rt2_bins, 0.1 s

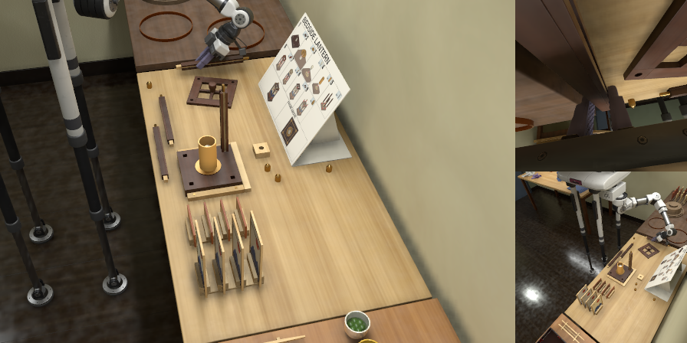R 548 144 38, -68 2 -73, -2 -100 -1, 19. Base. Camera 297 -1649 1275, 18 69 -70, 97 -23 2

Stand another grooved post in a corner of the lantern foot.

0 141 124 135 130 108 128 228 128 128 128
